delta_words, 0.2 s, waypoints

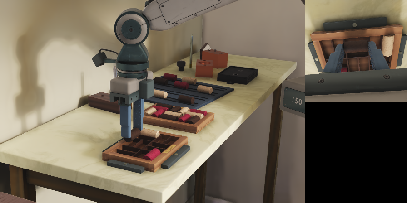R -38 378 1007, 0 100 0, 45 0 89, 43. Base. Camera 1248, 1 30 95, 100 -2 0

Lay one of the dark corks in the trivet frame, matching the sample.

R down 13 away 1 close 5
